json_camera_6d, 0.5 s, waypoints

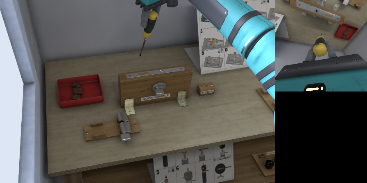R 36 -230 999, -17 62 77, -73 44 -52, 33. Base. Camera 800, 2 -73 -68
{"arm": {"position": [0.036, -0.230, 0.999], "rotation": [0.663, 0.645, -0.380, -0.730, 0.445, -0.519], "gripper": 0.033}, "base": [0.000, 0.000, 0.000]}

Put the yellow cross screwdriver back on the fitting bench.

{"arm": {"position": [-0.004, -0.240, 1.124], "rotation": [0.930, 0.301, 0.211, -0.047, 0.667, -0.744], "gripper": 0.028}, "base": [0.000, 0.000, 0.000]}
